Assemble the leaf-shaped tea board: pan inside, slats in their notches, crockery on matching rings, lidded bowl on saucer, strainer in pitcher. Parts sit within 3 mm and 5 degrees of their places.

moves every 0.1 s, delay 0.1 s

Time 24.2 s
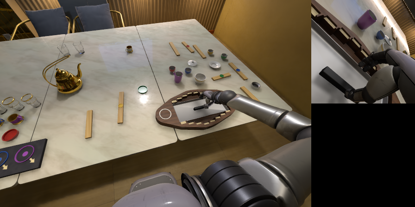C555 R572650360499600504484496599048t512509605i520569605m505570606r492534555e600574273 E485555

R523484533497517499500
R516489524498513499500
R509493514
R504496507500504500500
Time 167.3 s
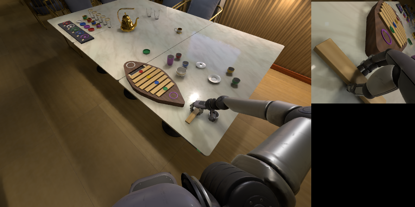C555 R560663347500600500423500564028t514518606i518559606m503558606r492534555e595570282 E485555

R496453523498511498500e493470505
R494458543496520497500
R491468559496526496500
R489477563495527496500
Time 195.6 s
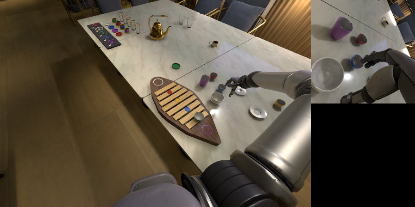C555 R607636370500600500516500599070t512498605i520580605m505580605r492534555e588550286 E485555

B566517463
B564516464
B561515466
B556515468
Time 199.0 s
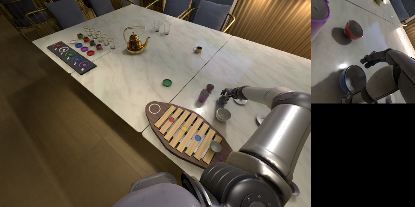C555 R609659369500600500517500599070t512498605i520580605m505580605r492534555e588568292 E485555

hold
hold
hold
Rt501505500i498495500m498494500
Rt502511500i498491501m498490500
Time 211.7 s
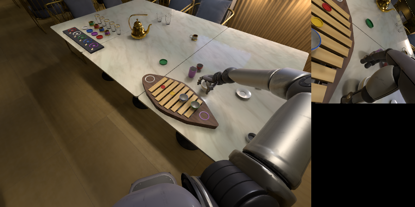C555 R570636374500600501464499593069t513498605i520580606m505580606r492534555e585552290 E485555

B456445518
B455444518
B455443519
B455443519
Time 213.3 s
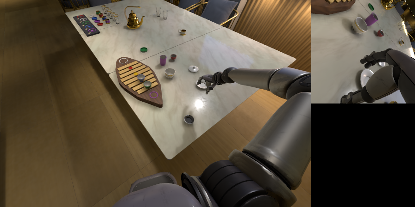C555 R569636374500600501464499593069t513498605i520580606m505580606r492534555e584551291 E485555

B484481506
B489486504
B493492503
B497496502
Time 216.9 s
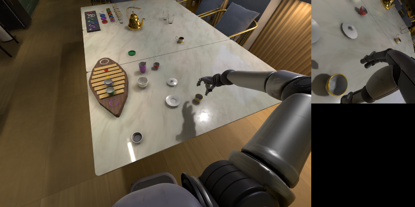C555 R570641374500600501464499593069t513498605i520580606m505580606r492534555e585555292 E485555

R501533501
R500521499
hold
hold
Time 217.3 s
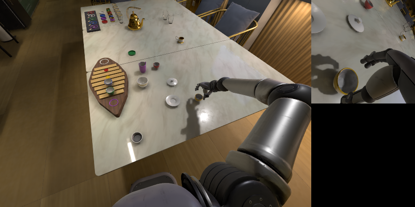C555 R571653375500600500464500593069t513498605i520580606m505580606r492534555e585564295 E485555

hold
hold
hold
R499507500499500500500
R499514500
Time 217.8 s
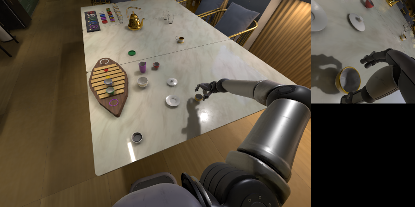C555 R571654375500600501464499593069t513498605i520580606m505580606r492534555e585564295 E485555

R499519500
R499519500
R499513500
hold
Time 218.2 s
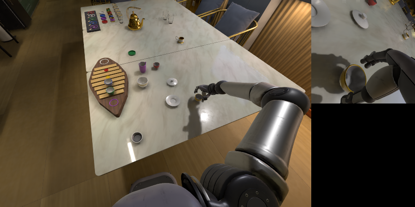C555 R571659375500600500464500593069t513498605i520580606m505580606r492534555e584568296 E485555

hold
hold
hold
Rt501505500i498497500m498494500
Rt502511500i498492501m498489500
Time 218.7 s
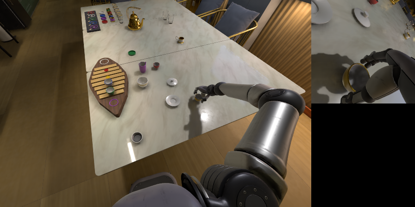C555 R571661375500600500464500593069t513498605i520580606m505580606r492534555e584570297 E485555

hold
Ri499493500m500492499
Rm500496500
Rt500502500m500497500
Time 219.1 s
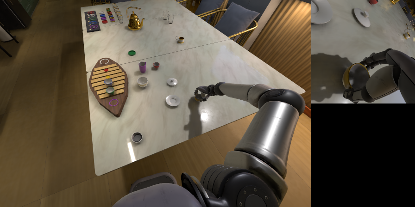C555 R570661375500600500464500593051t514508605i518573607m503570605r492534555e584570297 E485555

Rt500503499i500497499m500496500
Rm500495499
Rm500494499
Ri501497500
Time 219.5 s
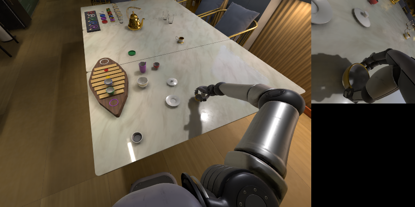C555 R570661375500600500464500593048t515508604i517569605m503568606r492534555e584570297 E485555

Ri501496500m501495499
Ri501495500
hold
hold
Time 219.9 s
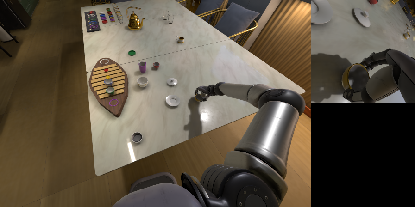C555 R570661375500600500464500593047t515507604i518567605m504566605r492534555e584570297 E485555

R499491499
R499482499
R499467499
R499454498
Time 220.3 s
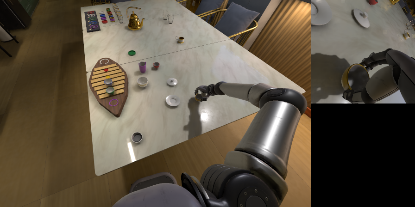C555 R570659375500600500464500593047t514506604i519566605m504566605r492534555e584568296 E485555

R500442494500497499500
R501436489500495499500
R502443484500492499500
R502455482500491500500
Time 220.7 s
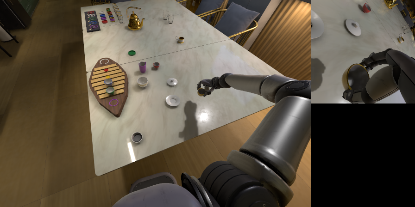C555 R570643374500600500462500592047t514506604i519566605m504566605r492534555e586557292 E485555

R501472486500493500500
hold
hold
hold
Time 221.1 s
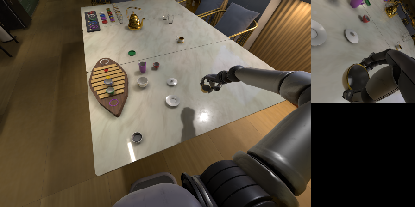C555 R571632370500600500455500589047t514506604i519566605m504566605r492534555e589552286 E485555

hold
hold
B500502500
B500509500
B501519500
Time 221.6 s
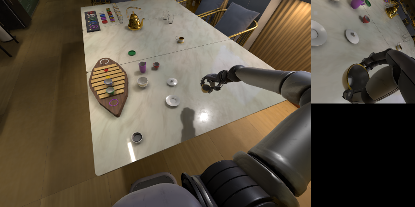C555 R571631369500600500455500589047t514506604i519566605m504566605r492534555e589551285 E485555

B501529500
B501537501
B501545501
B501553500
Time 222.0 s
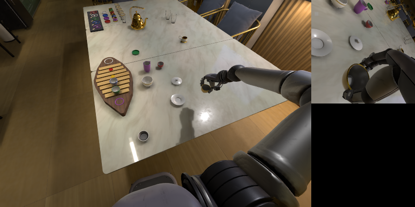C555 R571631369500600500455500589047t514506604i519566605m504566605r492534555e589551285 E485555

B501559500
B502563501
B502566501
B502568501
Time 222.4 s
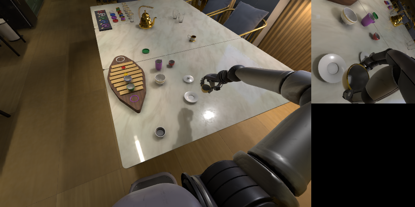C555 R571631370500600500455500589047t514506604i519566605m504566605r492534555e589551285 E485555

B502568501
B502567501
B502565500
B502561500
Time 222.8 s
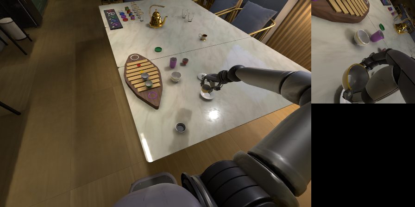C555 R571631370500600500455500589047t514506604i519566605m504566605r492534555e589551285 E485555

B501556501
B501550501
B501543501
B501534500
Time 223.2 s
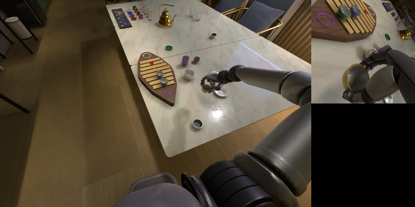C555 R572631370500600500455500589047t514506604i519566605m504566605r492534555e590552285 E485555

B501525500
B500516500
B501507500
B506502501
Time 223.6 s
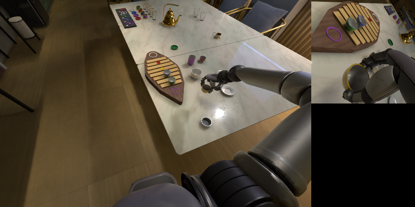C555 R572631370500600500455500589047t514506604i519566605m504566605r492534555e590552285 E485555

B515503503
B526507504
B536511505
B545514507
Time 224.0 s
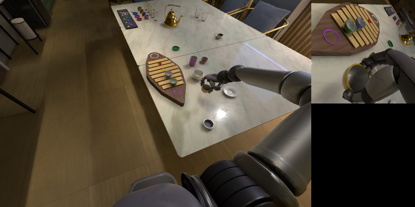C555 R571631370500600501455499589047t514506604i519566605m504566605r492534555e588552286 E485555

B552516509
B558517509
B562518510
B563518510
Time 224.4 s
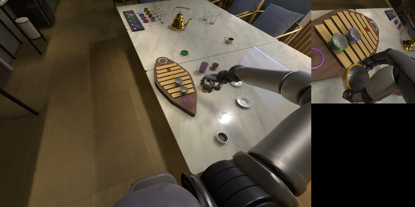C555 R571631370500600500455500589047t514506604i519566605m504566605r492534555e589551286 E485555

B563518510
B561518510
B557517509
B552515508
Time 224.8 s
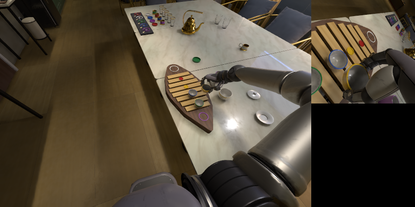C555 R571632369500600500455500589047t514506604i519566605m504566605r492534555e589551285 E485555

B545513507
B536511506
B525508505
B515504503
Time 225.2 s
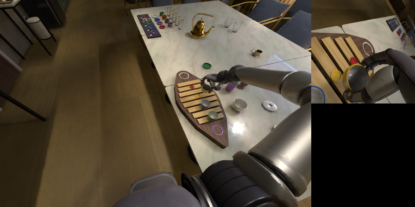C555 R571632369500600500455500589047t514506604i519566605m504566605r492534555e590551284 E485555

hold
hold
hold
hold
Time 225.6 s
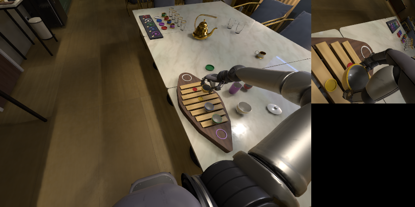C555 R571631369500600500455500589047t514506604i519566605m504566605r492534555e589551285 E485555

hold
hold
hold
R499509499
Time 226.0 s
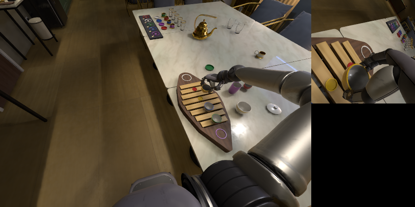C555 R571631369500600500455500589047t514506604i519566605m504566605r492534555e589551285 E485555

R498520499
R497532499
R497537499
R498534499
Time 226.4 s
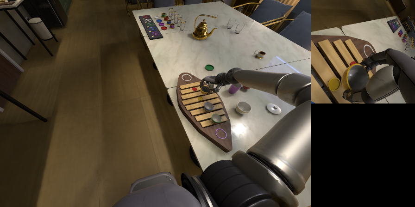C555 R571637370500600500454500589047t514506604i519566605m504566605r492534555e589554287 E485555

R498526499500500500500
R499516499
hold
hold
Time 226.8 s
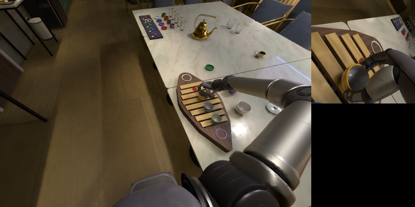C555 R570646369500600500455500589047t514506604i519566605m504566605r492534555e589560289 E485555

R499500499
hold
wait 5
R499502499
R499506499
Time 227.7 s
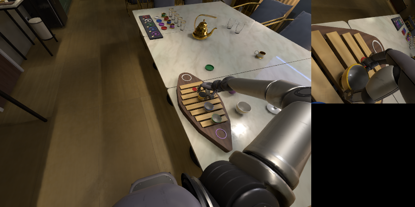C555 R570647369500600500455500589047t514506604i519566605m504566605r492534555e589560289 E485555

R499506499
hold
hold
hold
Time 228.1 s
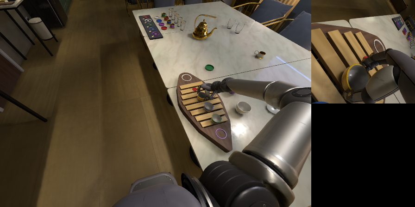C555 R570649369500600500455500589047t514506604i519566605m504566605r492534555e589561290 E485555

hold
Rt500503500i499501500m500501500
Rt500501500i500499500m500499500
Rt500498500i500501500m500501500
Rt500497500i500502500m500502500
Rt500496500i500504500m500504500
Rt500493500i500510500m500510500
Rt499497500i501509500m501509500
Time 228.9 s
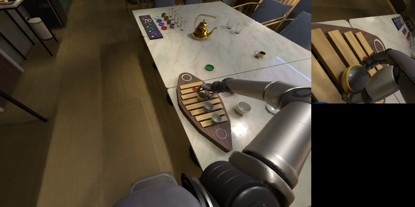C555 R570649369500600500455500589054t514503604i518570606m504569605r492534555e589561290 E485555

hold
hold
Rt499501500
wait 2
R499491499t499497500i501503499m500504500
R501483499500501499500i501503499
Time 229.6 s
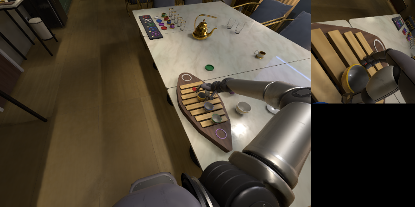C555 R570649369500600500455500589064t513501604i519577606m505577605r492534555e589561290 E485555

R509475498500506499500i500503500
R520472497500513500500
R536476495500522500500
R549483494500530500500
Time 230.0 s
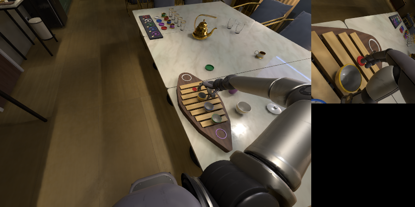C555 R573643369501600500459500591071t512498604i520581605m505581605r492534555e589556288 E485555

R558490493500535500500
R562492493500537500500
R563493493500538499500
R563493493500538499500
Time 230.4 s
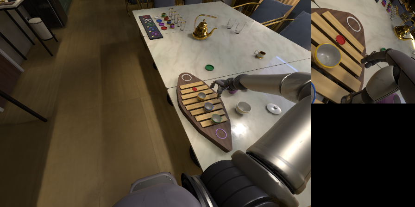C555 R589639367500600499493500600071t512498604i520581605m505581605r492534555e587548287 E485555

R562493493500537499500
R558494493500535499500
R548494494501529499500
R537495496501523499500
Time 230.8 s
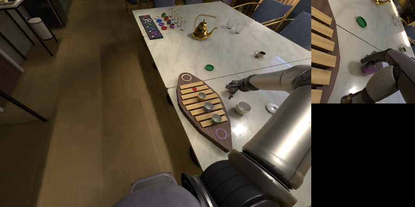C555 R609637365499600499533501594071t512498604i520581605m505581605r492534555e582545290 E485555

R525496497500516499500
R516497498500511499500
R509498498
hold
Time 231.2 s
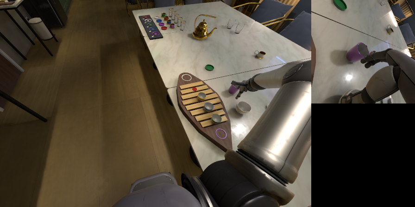C555 R619636364500600500553500585071t512498604i520581605m505581605r492534555e578545294 E485555

R501499499
hold
hold
hold
B504501498
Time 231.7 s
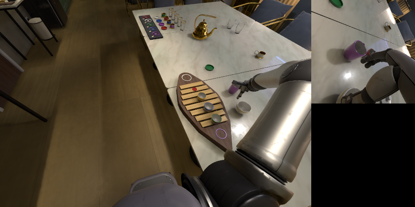C555 R621636364500600500555500584071t512498604i520581605m505581605r492534555e578545295 E485555

B510502493
B518503488
B526504484
B533506480
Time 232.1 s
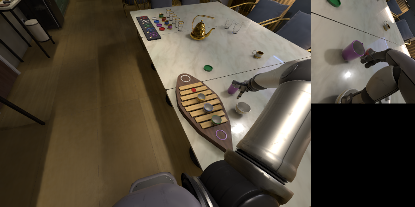C555 R620636364500600500555500584071t512498604i520581605m505581605r492534555e577545295 E485555

B540507475
B546507471
B551508468
B556508465
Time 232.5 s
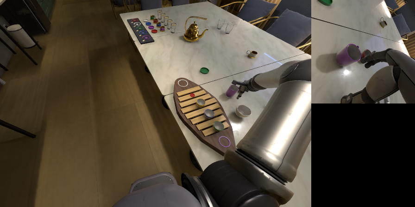C555 R621636364500600500555500584071t512498604i520581605m505581605r492534555e578545294 E485555

B561509462
B564509459
B567510457
B569510456
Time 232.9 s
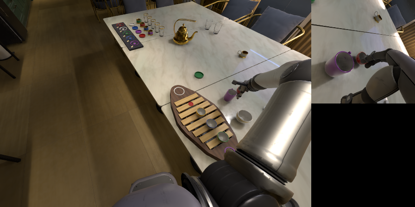C555 R621636364500600500555500584071t512498604i520581605m505581605r492534555e578545293 E485555

B570510456
B570510456
B570510456
B569510456
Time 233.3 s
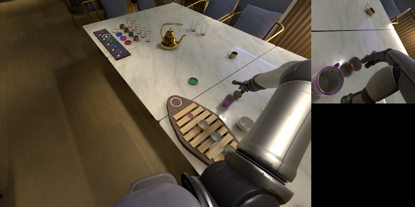C555 R621636364500600500555500584071t512498604i520581605m505581605r492534555e578545292 E485555

B567510458
B564510460
B560509462
B555508465
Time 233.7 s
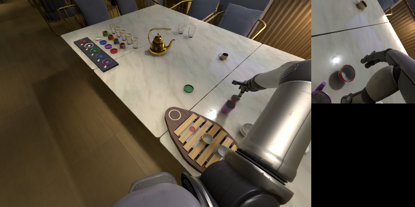C555 R621636364500600500555500584071t512498604i520581605m505581605r492534555e578545292 E485555

B550508468
B545507472
B539506476
B532505480
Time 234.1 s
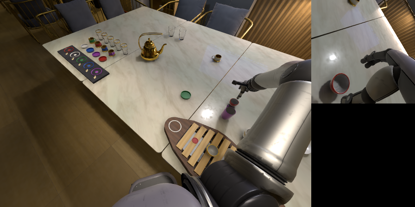C555 R621636364500600500555500584071t512498604i520581605m505581605r492534555e578545293 E485555

B525504484
B517503489
B510502493
hold
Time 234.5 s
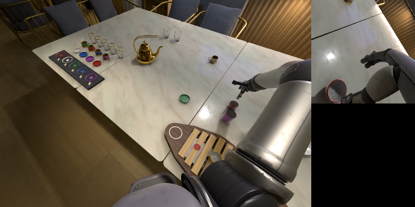C555 R621636363500600500555500584071t512498604i520581605m505581605r492534555e578545294 E485555

hold
hold
hold
hold
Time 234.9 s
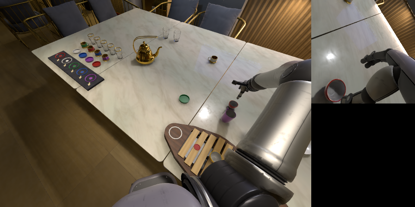C555 R621636364500600500555500584071t512498604i520581605m505581605r492534555e577545295 E485555

R501508497
R504519493
R506533490
R507541490500499500500
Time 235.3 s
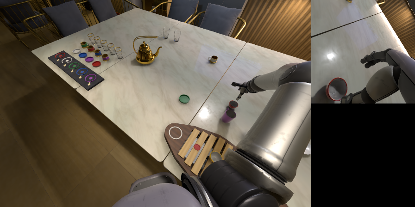C555 R621640363500600500555500584071t512498604i520581605m505581605r492534555e578547295 E485555

R505540493
R503533495
R501521497
hold
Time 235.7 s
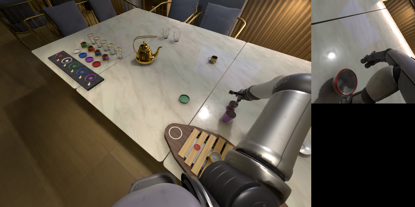C555 R623652361500600499554500584071t512498604i520581605m505581605r492534555e582555295 E485555

hold
hold
hold
R499507500
R499515500501501501500
